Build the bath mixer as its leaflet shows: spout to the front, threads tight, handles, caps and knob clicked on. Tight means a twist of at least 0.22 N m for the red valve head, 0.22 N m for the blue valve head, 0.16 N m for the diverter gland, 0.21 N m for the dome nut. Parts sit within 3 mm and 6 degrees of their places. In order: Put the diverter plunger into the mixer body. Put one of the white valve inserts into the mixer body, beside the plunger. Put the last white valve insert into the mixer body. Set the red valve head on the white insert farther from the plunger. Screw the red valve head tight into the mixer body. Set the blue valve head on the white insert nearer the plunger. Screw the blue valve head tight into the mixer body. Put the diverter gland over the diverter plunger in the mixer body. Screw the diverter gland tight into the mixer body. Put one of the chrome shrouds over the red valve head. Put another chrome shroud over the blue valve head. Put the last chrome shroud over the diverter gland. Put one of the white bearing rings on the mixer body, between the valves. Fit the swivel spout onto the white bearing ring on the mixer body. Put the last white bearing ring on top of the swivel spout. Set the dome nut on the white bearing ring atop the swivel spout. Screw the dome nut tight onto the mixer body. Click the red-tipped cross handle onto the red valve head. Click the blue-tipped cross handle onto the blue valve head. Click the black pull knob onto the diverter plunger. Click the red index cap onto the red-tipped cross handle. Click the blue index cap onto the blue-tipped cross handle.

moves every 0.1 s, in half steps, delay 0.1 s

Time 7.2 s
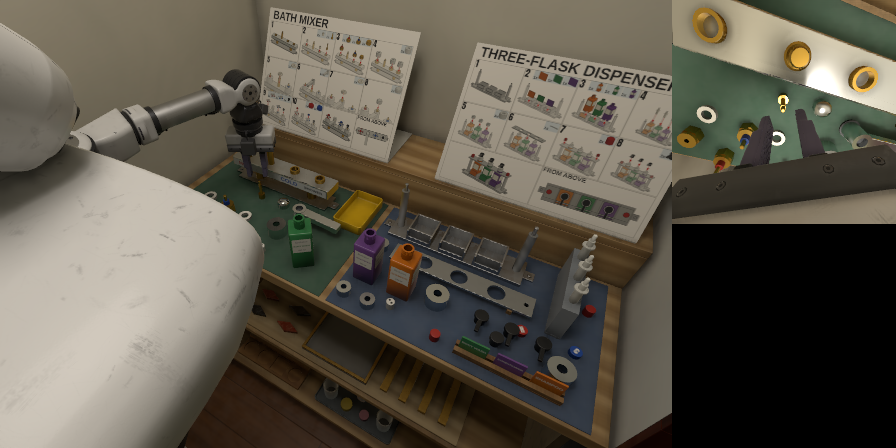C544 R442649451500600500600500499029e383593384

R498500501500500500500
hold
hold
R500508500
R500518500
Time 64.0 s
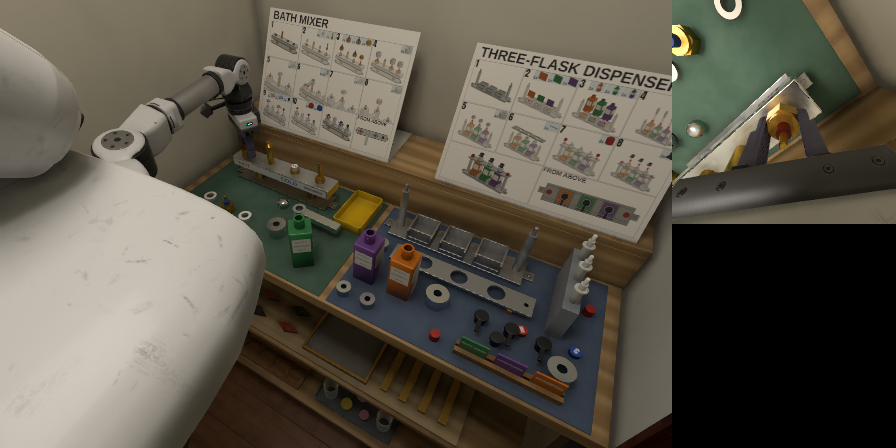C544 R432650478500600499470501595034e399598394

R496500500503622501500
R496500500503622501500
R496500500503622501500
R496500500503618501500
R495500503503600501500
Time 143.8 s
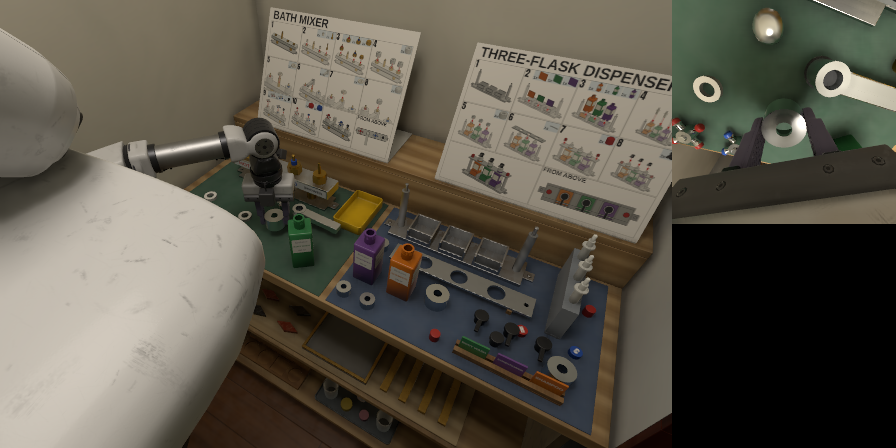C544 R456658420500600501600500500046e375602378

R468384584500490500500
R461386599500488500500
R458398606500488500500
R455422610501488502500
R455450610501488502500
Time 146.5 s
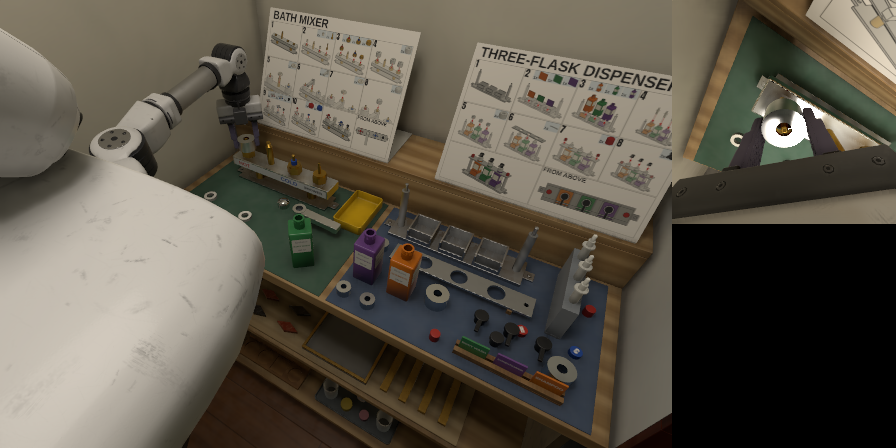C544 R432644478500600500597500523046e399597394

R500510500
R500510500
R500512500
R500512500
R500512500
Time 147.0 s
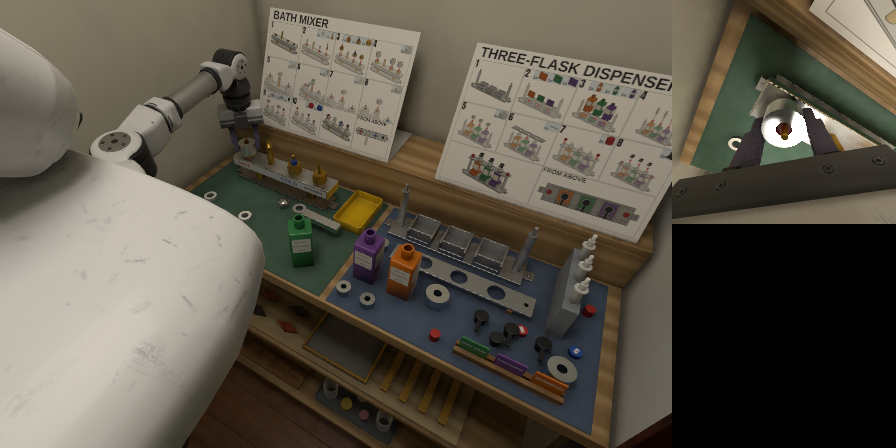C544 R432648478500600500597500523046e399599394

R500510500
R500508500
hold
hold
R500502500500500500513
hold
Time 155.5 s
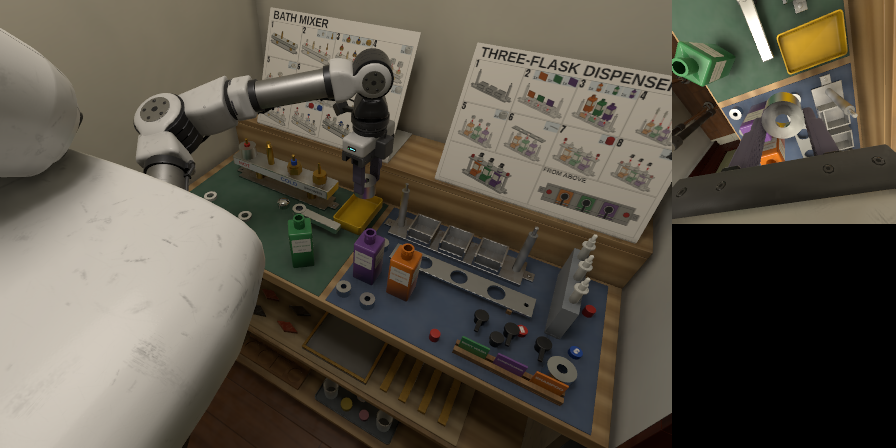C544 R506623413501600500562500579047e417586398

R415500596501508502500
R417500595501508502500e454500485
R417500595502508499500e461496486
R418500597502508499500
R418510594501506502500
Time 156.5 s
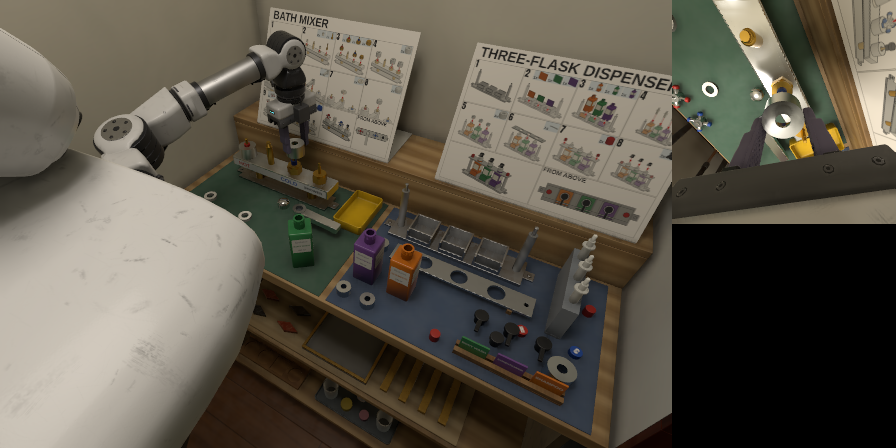C544 R467634456500600500571500570047e403594395

R501520502
R500506500500500500500
hold
hold
hold
R500504500
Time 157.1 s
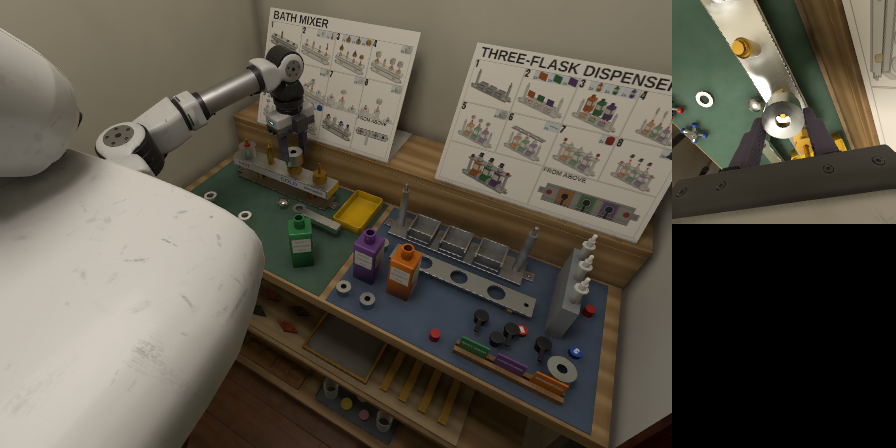C544 R467638456500600500571500570047e402596396

R498508501
R498512501
R498512501
R500510500
R500510500
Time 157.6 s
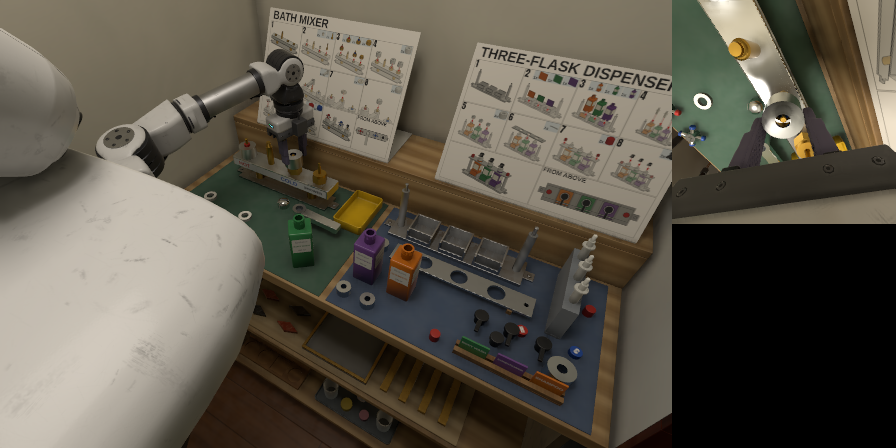C544 R467641456500600500571500570047e402597396

R500512500
R500512500
R500510500
R500510500
R500512500
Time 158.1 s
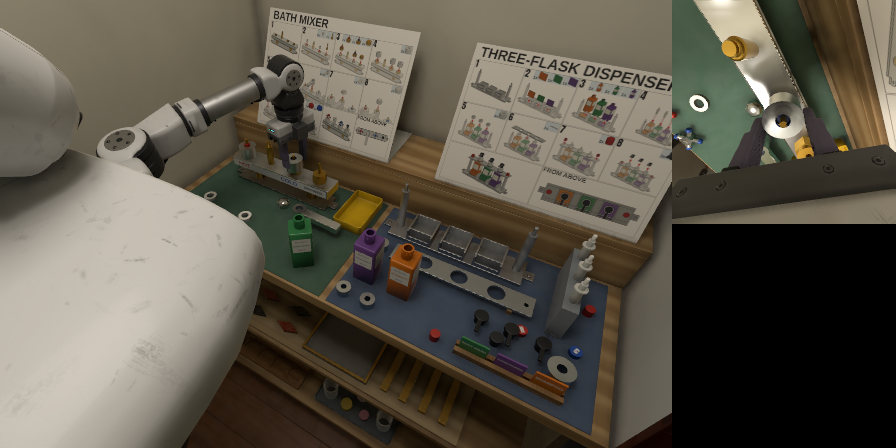C544 R467644456500600500571500570047e401598396

R500512500
R500512500
R500510500
R500506500
R500502500
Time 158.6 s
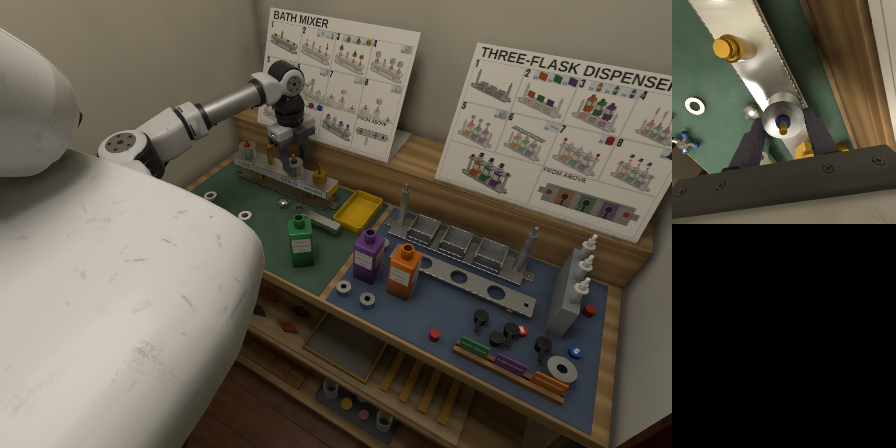C544 R467646456500600500571500570047e401600396

hold
hold
R500502500500500500513
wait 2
R500500500
R500490500
R502474499
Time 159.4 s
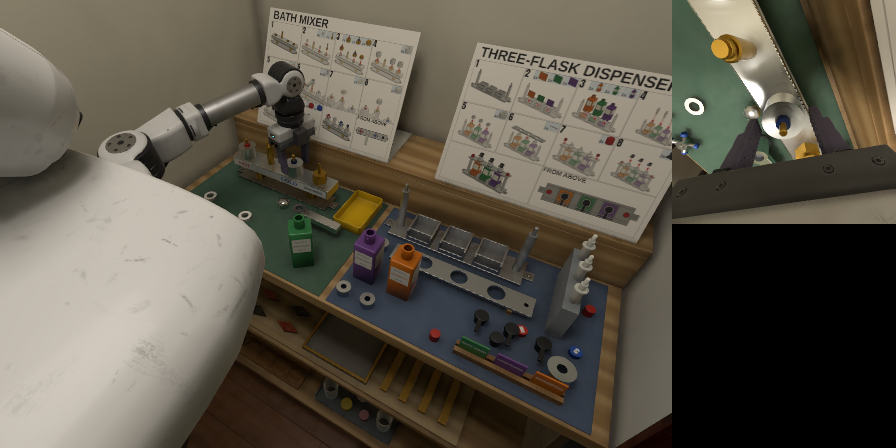C544 R467647456500600500571500570060e401599396

R508452490500502500500
R522426478500504500500
R540420458500508500503
R561440434500514500500
R577468418500518500500
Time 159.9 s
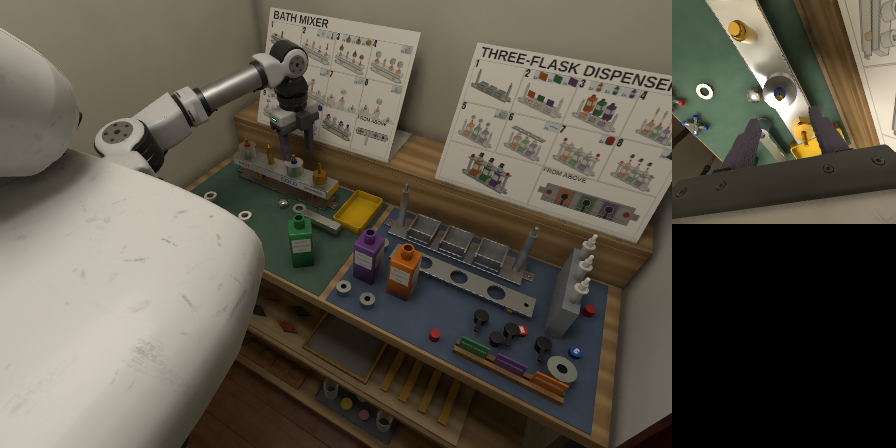C544 R473631450500600500574500567060e404591395

R586488410500520500500
R588498409498520501500
R590500408498518501500
R587500407500518500500
R587500407499520498500
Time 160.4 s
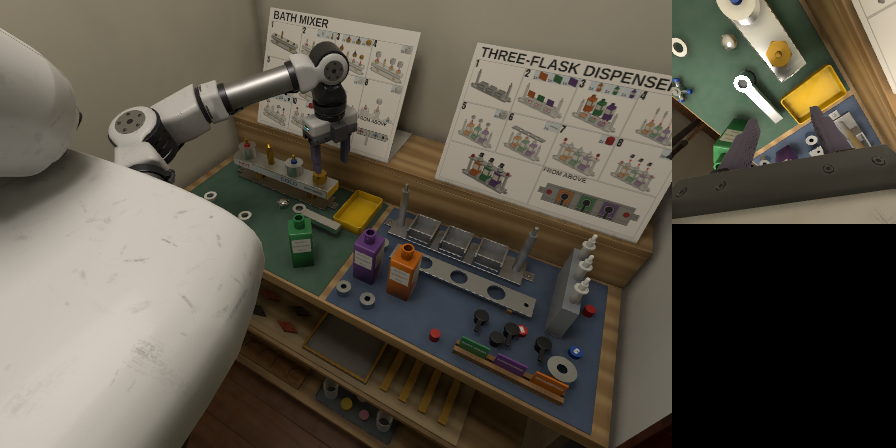C544 R496628427500600501585500553063e414588398

R587500407497520499500
R590500408497520499500
R590500408500520500503
R587500407500518500500
R587500407499518498500
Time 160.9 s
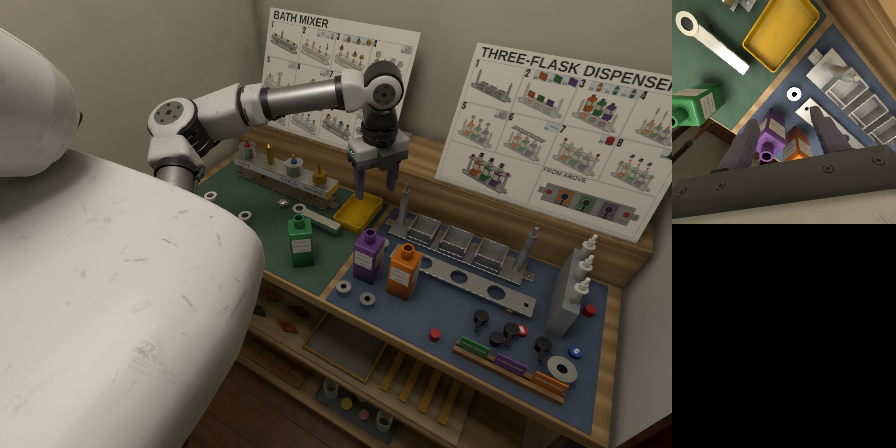C544 R519628402500600500593500537063e433586401

R587502407499520498500
R588506409500520500500
R588512409500520500500
R588518409499520498500
R587524407499518498500
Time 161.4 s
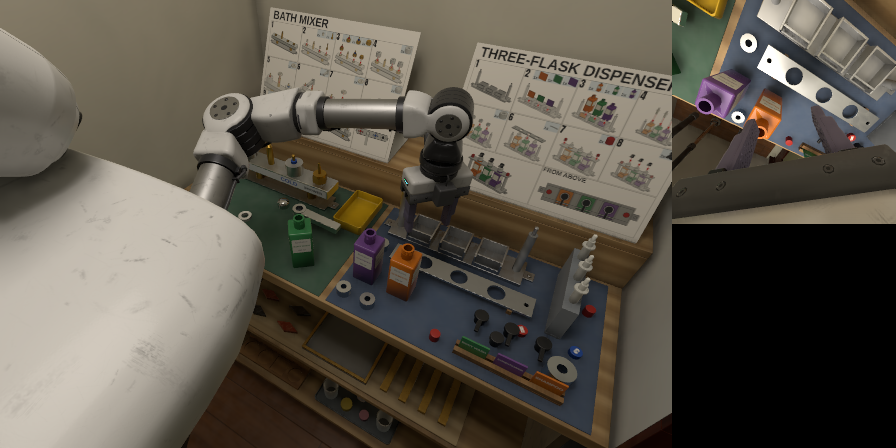C544 R543630378500600500598500519066e459585398

R587532407500518500500
R587538407500520500500
R588544409499520498500
R588546409501520497500
R588544409501520497500
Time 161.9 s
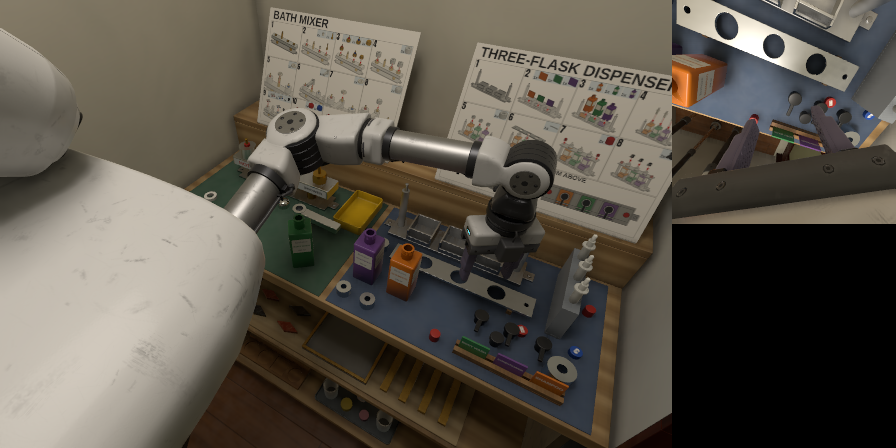C544 R566640354500600500600500502066e487590388

R588540409499520498500
R586534413499518498500
R580526419501516497500
R566518431502514499500
R547512454500510500500
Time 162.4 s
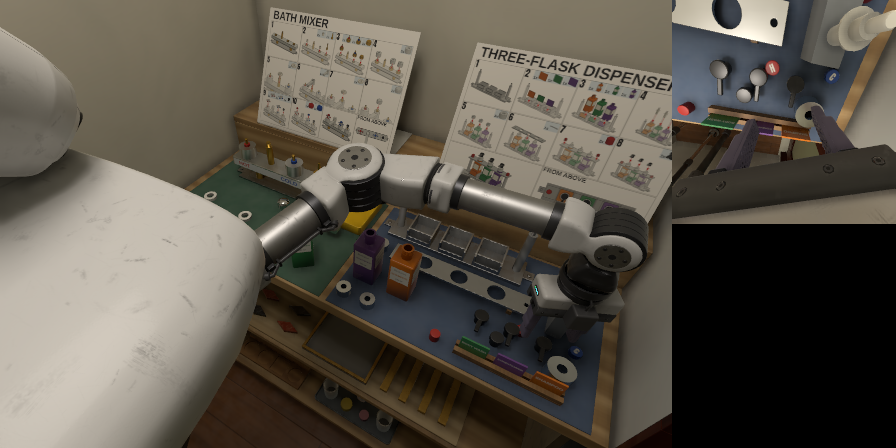C544 R588649330500600500599500486066e509595368

R526508478499506498500
R509502492
R502498499
hold
hold
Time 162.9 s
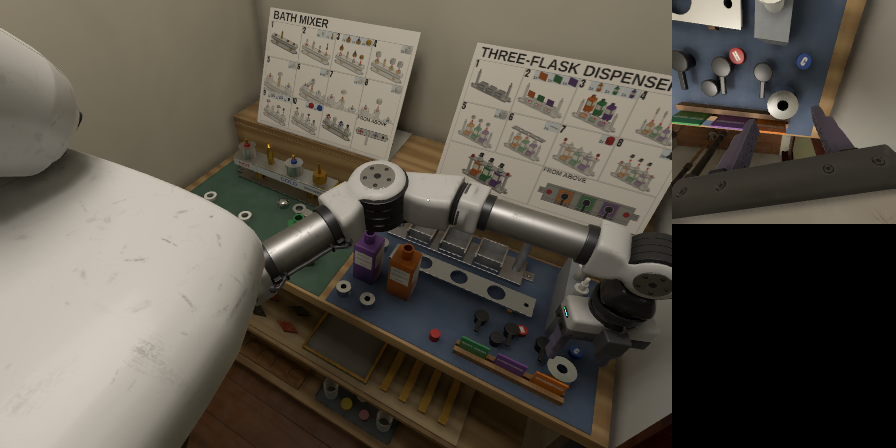C544 R593650326500600500598500482066e512596365

R500508500
R500516500500498500500
R497530499
R497542499
R498546501
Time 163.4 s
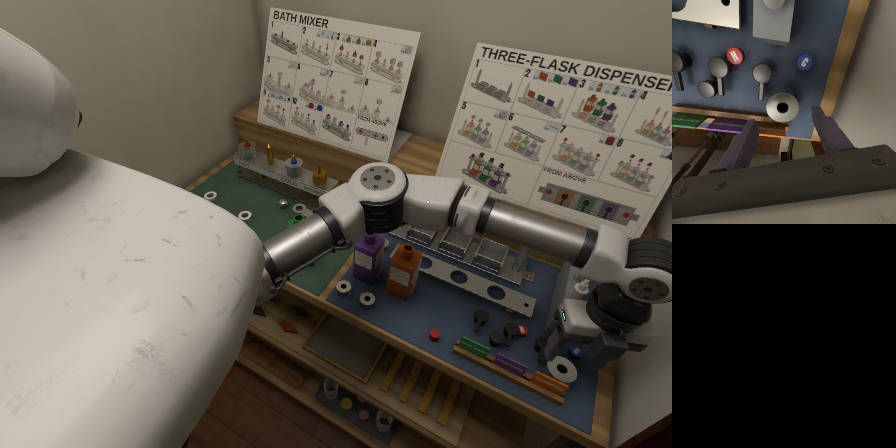C544 R593655325500600500598500482066e512599366

R501542502
R500528500
R499518498
hold
hold
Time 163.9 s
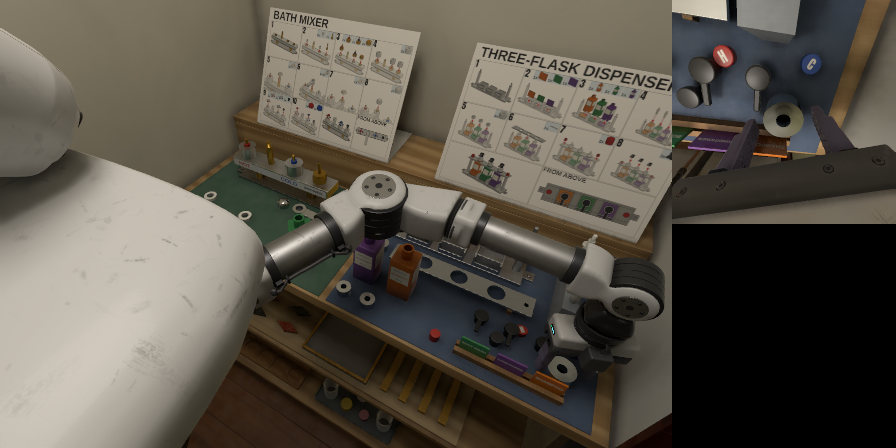C544 R593663326500600500598500483066e512602366

hold
R500500500500500500471
hold
hold
hold
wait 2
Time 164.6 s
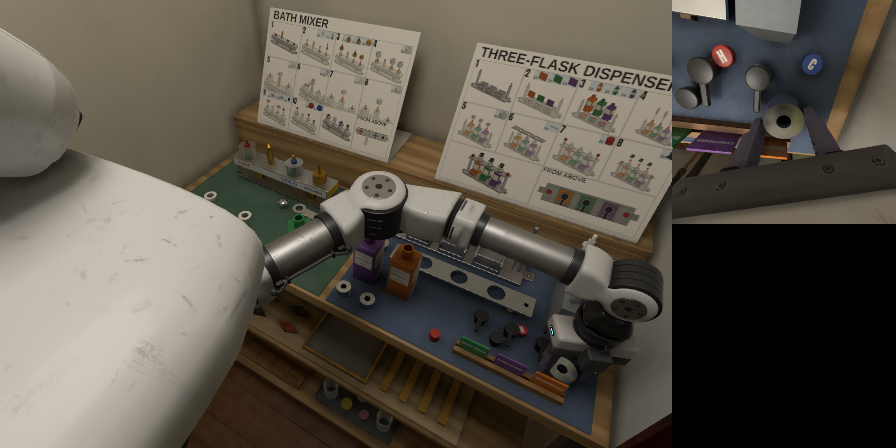C544 R593663326500600500598500483047e512602366

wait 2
R501486502
R498466504
R486434515
R470408532
R450386557
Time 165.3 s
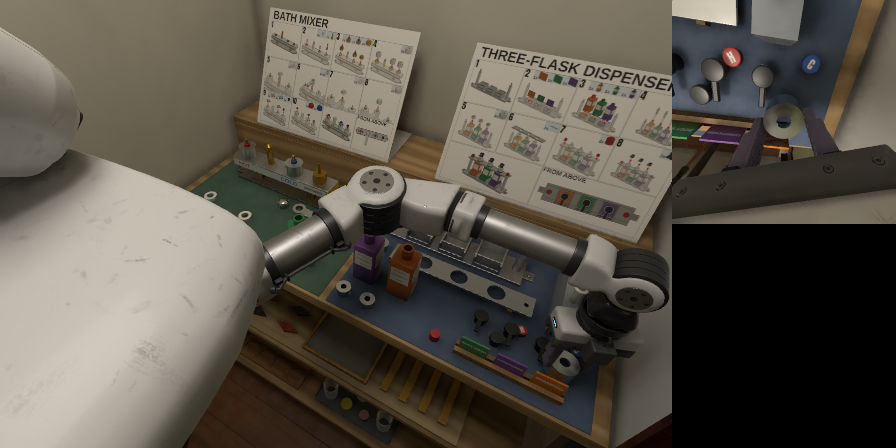C544 R591653328501600500598499483047e509596369

R432378574
R423390587
R418412590
R416444593
R417470595
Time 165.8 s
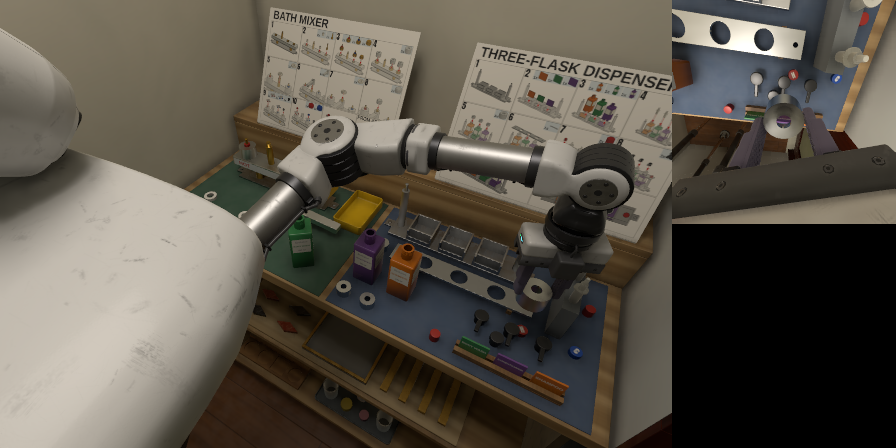C544 R572626348501600500598499483047e487583385

R417490595
R416498593
R416502593
R417500592e410516536
R417500592501498502500
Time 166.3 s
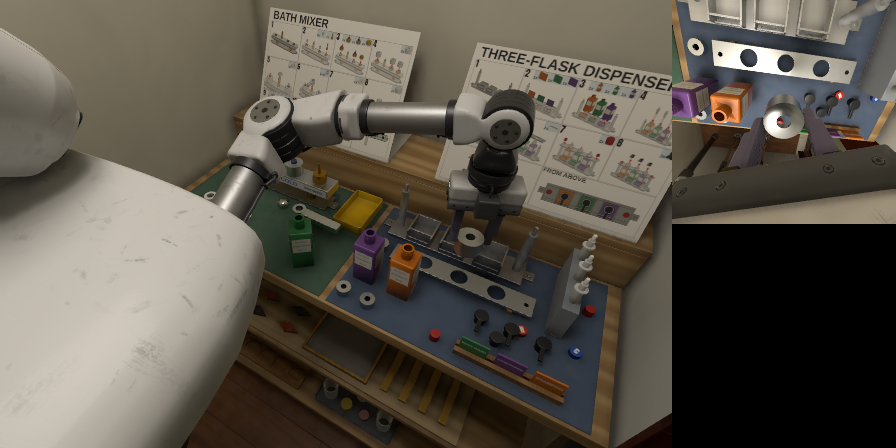C544 R550624373501600500598499483047e462585397

R418500594
R418500594
R417500592e405486504
R417500592e408480498
R417498592
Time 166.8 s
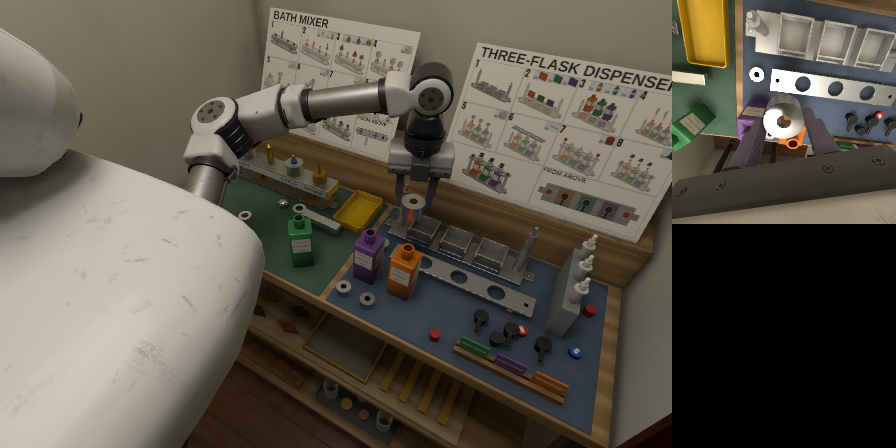C544 R528624398500600500599500483047e437585401

R417500592
R417502595
R418500594
R417498592e443504489
R417500592e448482482
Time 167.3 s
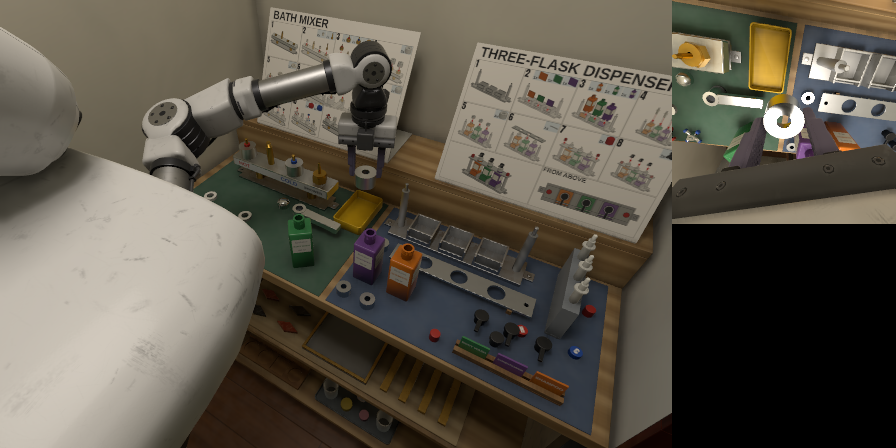C544 R506624422500600499599499483047e420587399

R417500592e455482482
R425506586
R433520576
R453542555
R471556533
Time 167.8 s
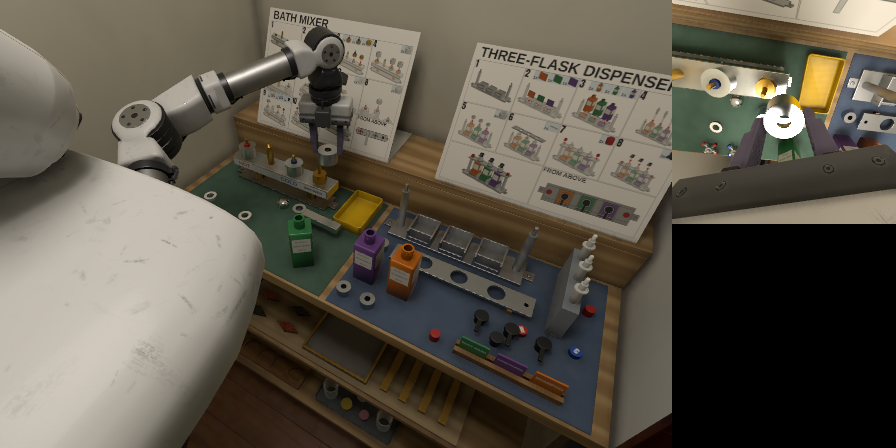C544 R487626442500600499599500483047e412587397

R488554514
R496538505
R499520498
hold
hold
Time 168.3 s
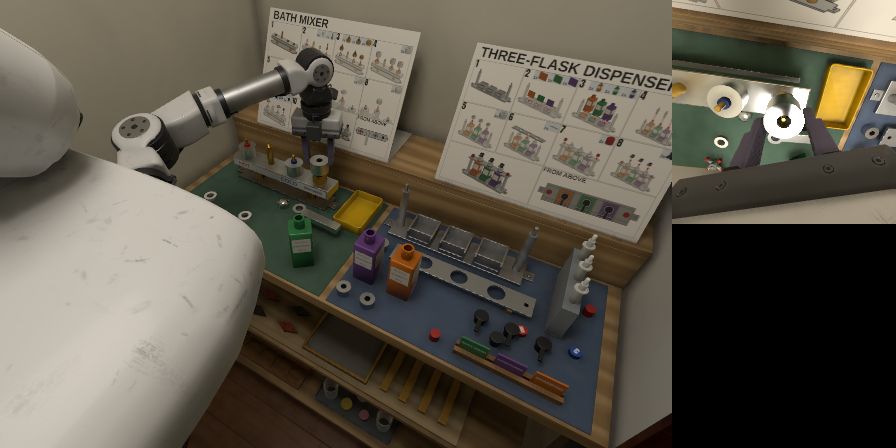C544 R483637447500600500599500483047e409593398

hold
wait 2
R501504502502500499500
R501508502
R500512500
R500512500
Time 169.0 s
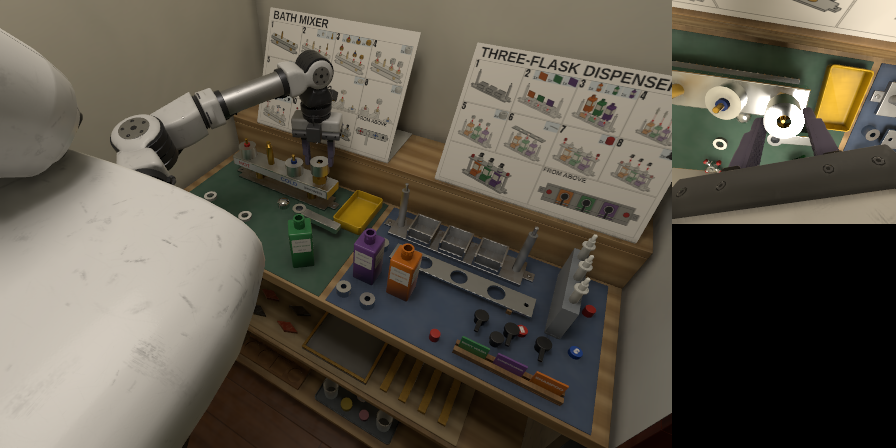C544 R483638447500600500599500483047e409593398

R500512500
R500512500
R499512498
R499512498
R500500500
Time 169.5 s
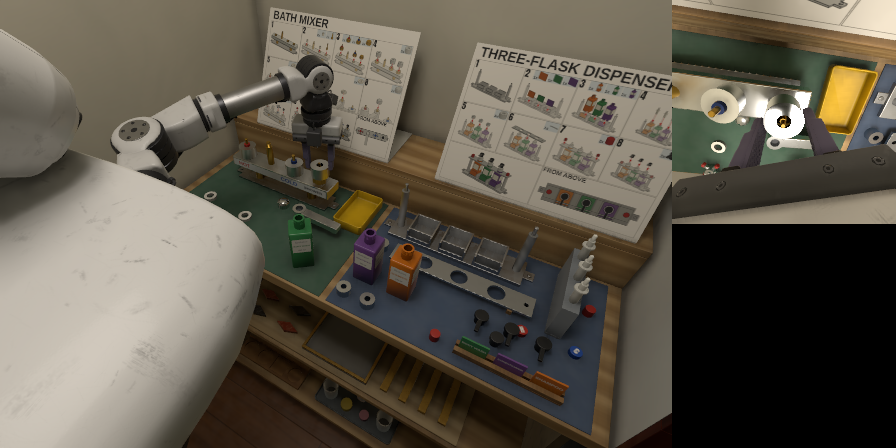C544 R483640447500600501599500483047e408594398

hold
hold
hold
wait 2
R500504500
R502506499
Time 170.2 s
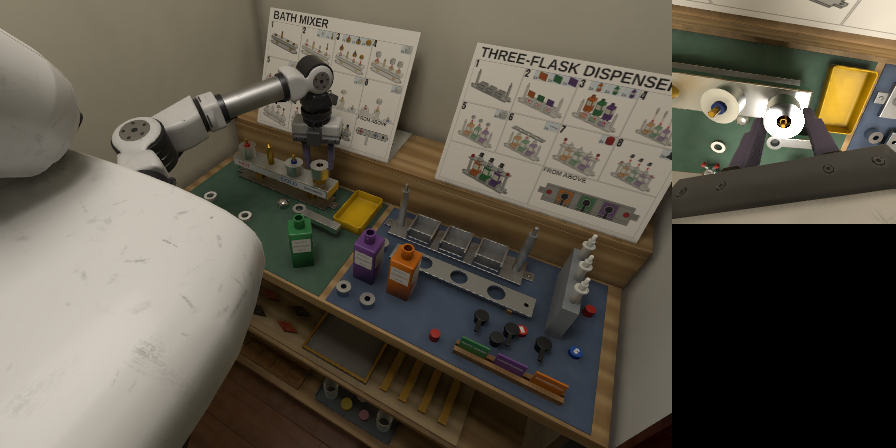C544 R483640447500600500599500483047e409594398

hold
R500502500
hold
R500500500
hold
R500504500
R500508500
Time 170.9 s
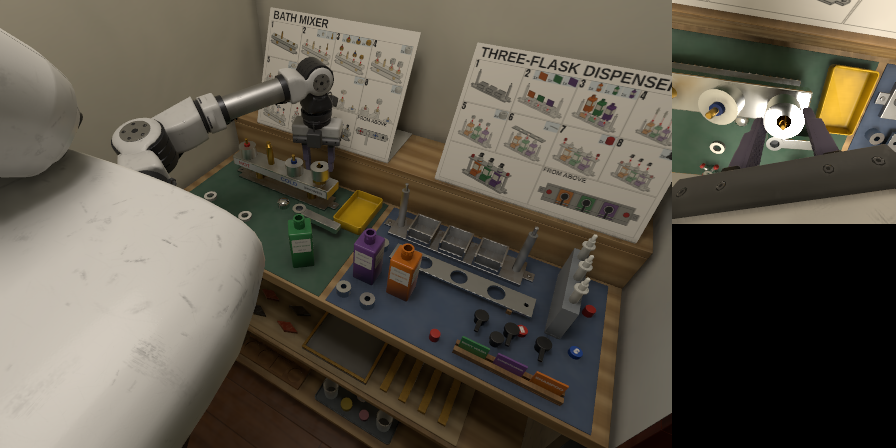C544 R483641447500600500599500483047e408595398

R500510500
R500508500
R500508500
R500510500
R500510500
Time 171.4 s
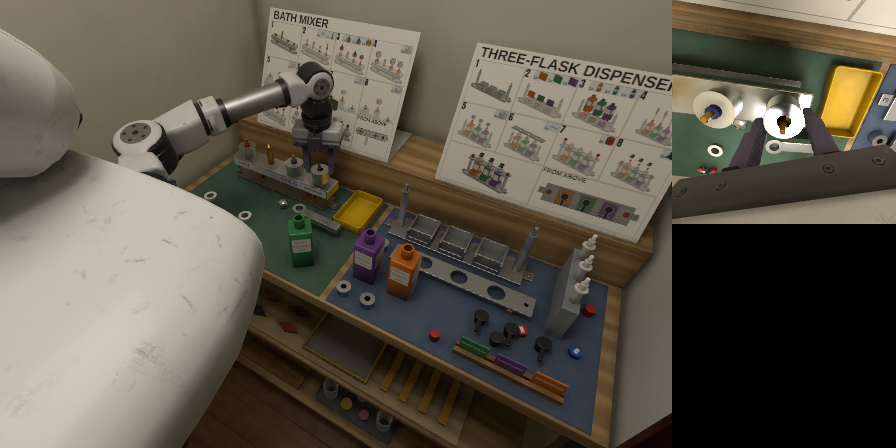C544 R483644447500600500599500483047e408596398

R500510500
hold
hold
hold
R500502500500500500513
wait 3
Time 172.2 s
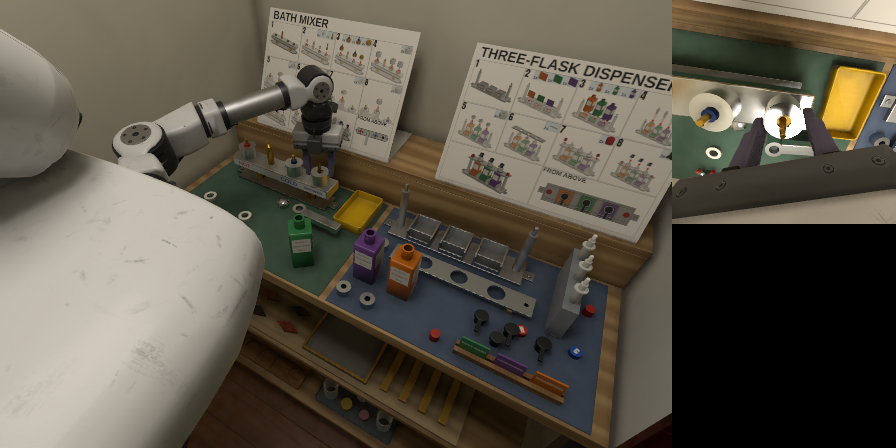C544 R483645447501600501599500483047e408597398

hold
R500500500
R500490500
R500476500
R492456498500500500496
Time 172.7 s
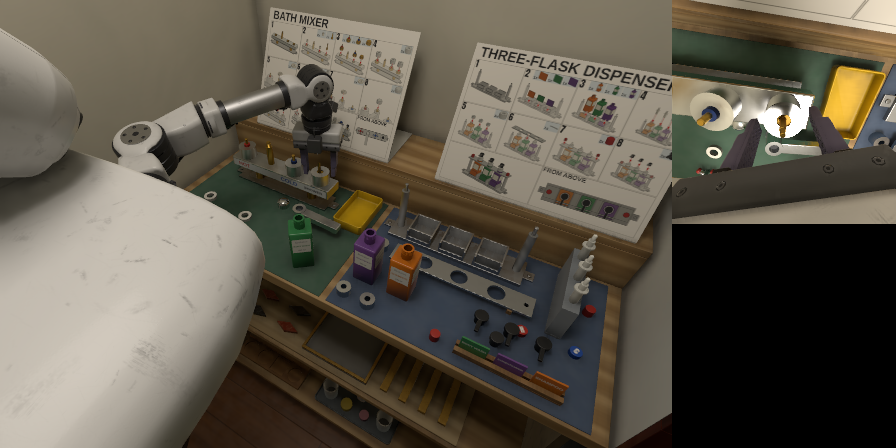C544 R483643447500600500599500483060e408596398

R477436493500498500500
R452436486500496500494
R427456478500494500500
R407488471498492501500
R396518468498490501500
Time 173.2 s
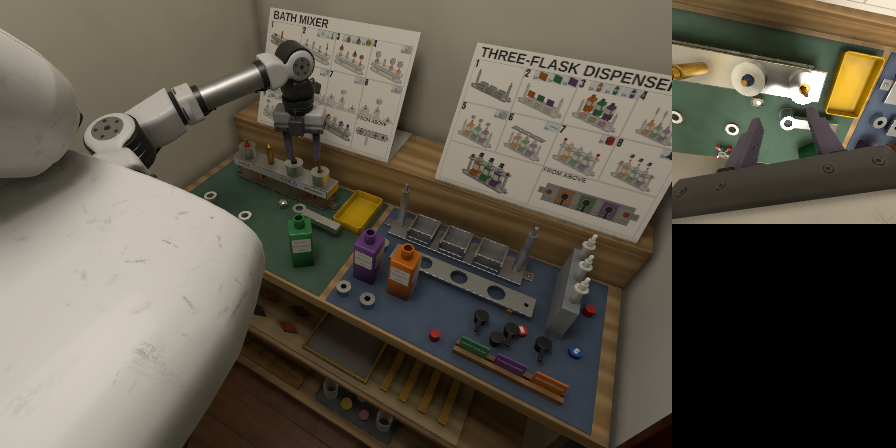C544 R469631442500600501599500487054e396590391

R392544466498490501500
R389562465500490500500
R396564468500490500497
R407560471497490499500
R427548478498494501500
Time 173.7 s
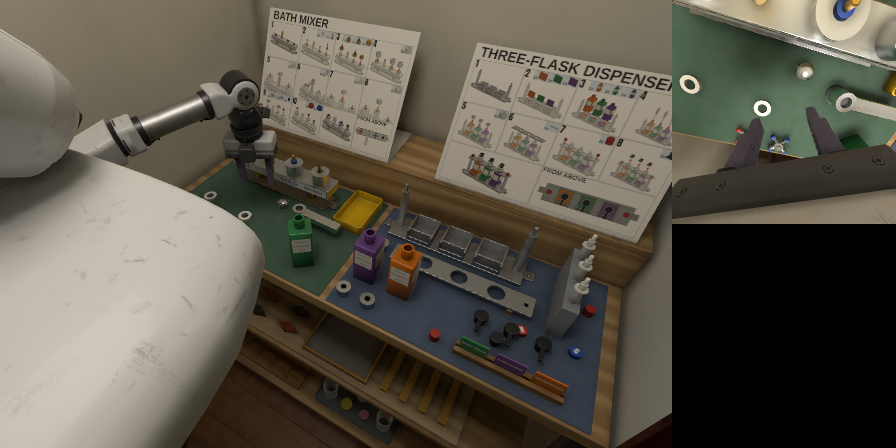C544 R441646434501600501600499497054e373599375

R451532484500496500500
R473516490
R489506497
hold
hold
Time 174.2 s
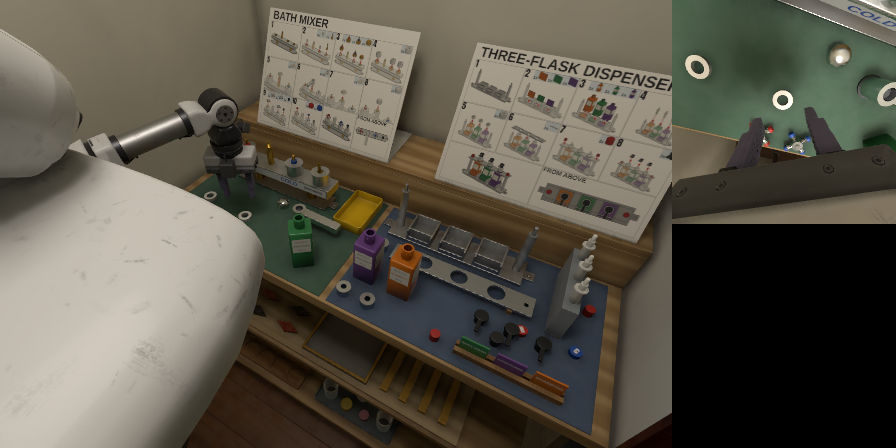C544 R434650432501600501600499498051e368601370

hold
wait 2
R500510500
R500524500
R497544499
R498560501498500501500
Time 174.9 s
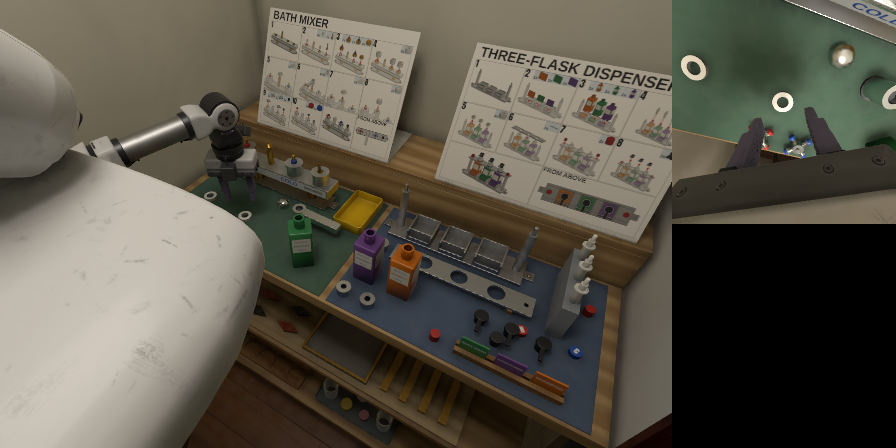C544 R434654432501600501600499498051e368602370

R500566500
R500560500
R499542498
R500524500
R500512500
